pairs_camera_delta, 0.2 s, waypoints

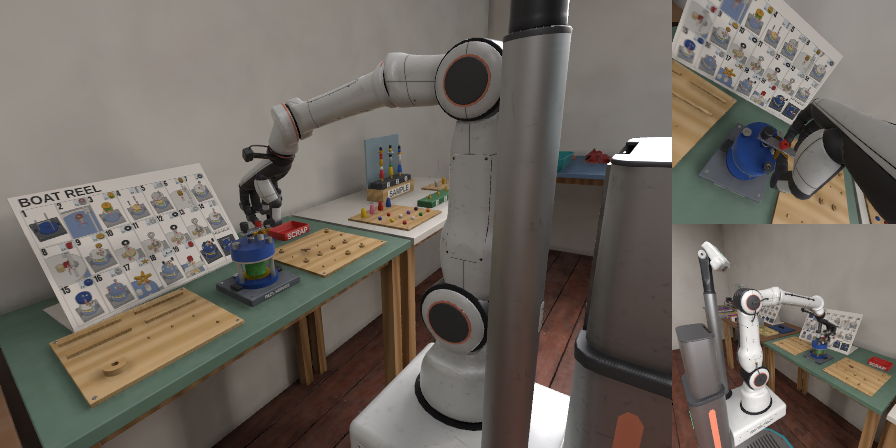R -187 8 940, 8 95 31, -72 -16 67, 14, tips 24 43 155, 24 95 158, 9 62 105, -14 57 93, -30 56 84. Base. Camera 426, -8 -95 -30

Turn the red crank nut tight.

position x=+8 y=-3 z=+11 rotation rx=+0.0 ry=+0.0 rz=+0.0 grip=-4 thumb thumb_x=+0 thumb_y=+0 thumb_z=+0 index index_x=+1 index_y=-9 index_z=-2 middle middle_x=+0 middle_y=+0 middle_z=+0 ring ring_x=+0 ring_y=+0 ring_z=+0 little little_x=+0 little_y=+0 little_z=+0 | base forward=+0 left=+0 turn_left=+0.0
